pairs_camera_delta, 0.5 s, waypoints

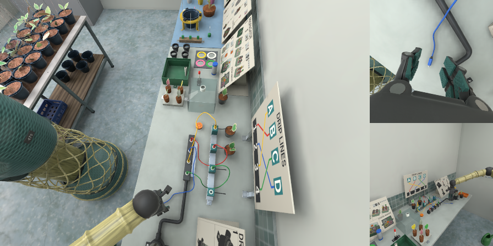R -109 362 751, 8 41 91, 43 80 -41, 55. Base. Camera 913, -6 -43 -90

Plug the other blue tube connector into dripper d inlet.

position x=+0 y=+13 z=+14 rotation rx=-0.6 ry=-1.5 rz=+0.0 | base forward=+0 left=+0 turn_left=+0.0
